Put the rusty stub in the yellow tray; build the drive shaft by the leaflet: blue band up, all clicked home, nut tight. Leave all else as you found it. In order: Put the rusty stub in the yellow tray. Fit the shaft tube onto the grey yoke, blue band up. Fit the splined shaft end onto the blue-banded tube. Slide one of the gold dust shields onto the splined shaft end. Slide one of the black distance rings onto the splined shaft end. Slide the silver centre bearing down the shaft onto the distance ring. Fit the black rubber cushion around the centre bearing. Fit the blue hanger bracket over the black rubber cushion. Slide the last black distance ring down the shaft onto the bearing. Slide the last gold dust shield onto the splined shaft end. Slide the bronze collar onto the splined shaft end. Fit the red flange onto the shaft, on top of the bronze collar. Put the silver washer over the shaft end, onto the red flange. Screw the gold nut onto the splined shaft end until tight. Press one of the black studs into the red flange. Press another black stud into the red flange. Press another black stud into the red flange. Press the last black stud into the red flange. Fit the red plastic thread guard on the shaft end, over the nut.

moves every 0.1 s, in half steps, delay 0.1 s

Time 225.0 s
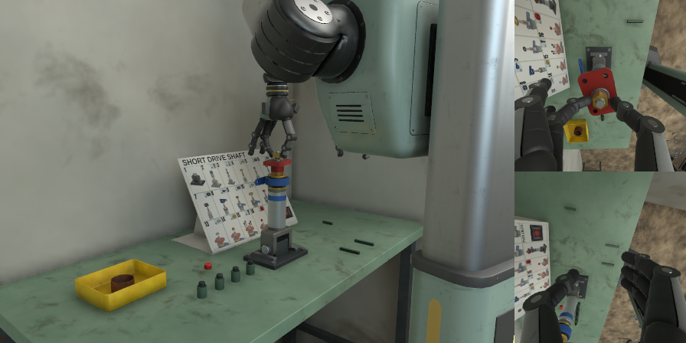C509 R579533564500600500590500457063t500459644i523540646m500540646r477539647e647437547 L517527524501600499572499431027t500524645i523419644m500479646r477419644e491408464

L498500498498420500500i500484490m500499500r500483489
L498500496498396502500i500487491r500487490
L498498496498392502500i500490492r500491493
L500498498500390502500i500493494r500494495e475520506
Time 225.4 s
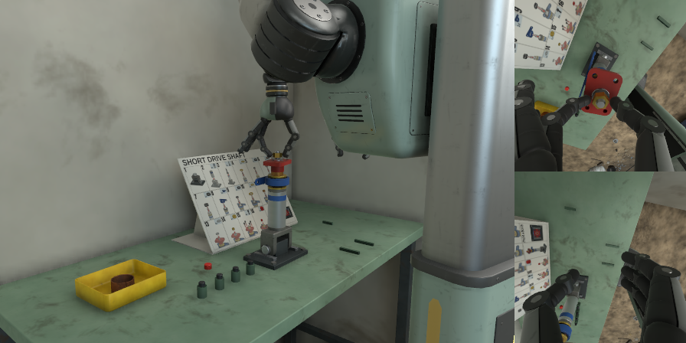C509 R579533564500600500590500457063t500459644i523540646m500540646r477539647e647437547 L517527524501600499599499483028t500524645i523403634m500478646r477402633e486411465

L500498498500390502500i500496496
L500498496498390502500i500497498
L498500496498392502500
L498500498498390502500
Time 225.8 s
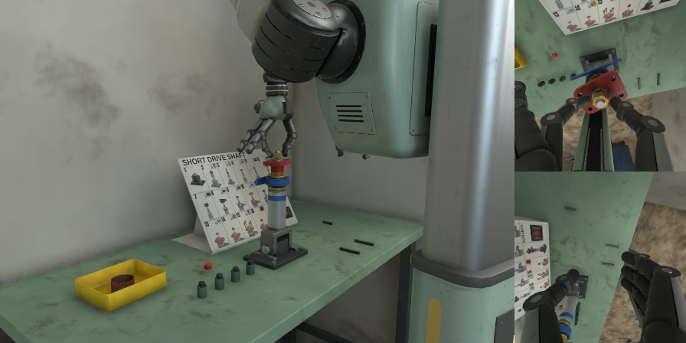C509 R579533564500600500590500457063t500459644i523540646m500540646r477539647e647437547 L517527524501600499579499561028t500524645i523397629m500478646r477398630e480416466

L500498498498392502500e483522509
L500498496498392502500
L500498498500392502500
L500500498500392502500
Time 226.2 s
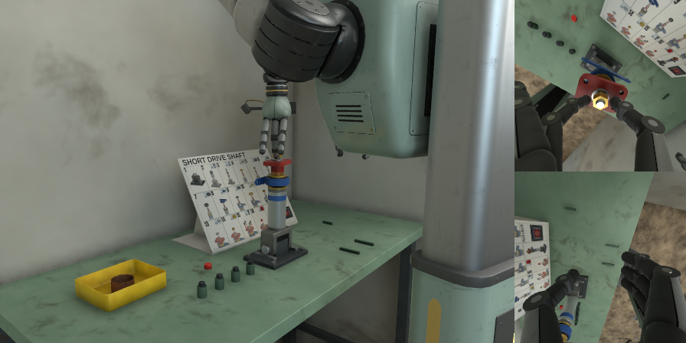C509 R579533564500600500590500457063t500459644i523540646m500540646r477539647e647437547 L517527524501600499508501600028t500524645i523397629m500478646r477398630e475421468

L500500498498392502500e487524509
L498498498498390502500
L500498496498392502500
L500498496498392502500
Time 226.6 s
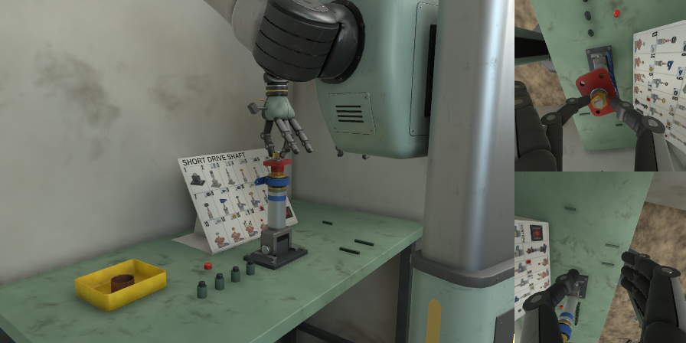C509 R579533564500600500590500457063t500459644i523540646m500540646r477539647e647437547 L516527524501600499433501574028t500524645i523397629m500478646r477398630e471426469

L500500498500390502500e489522507
L500500498500390502500
L500498496498390502500e496514506
L498498496498390502500e500502502
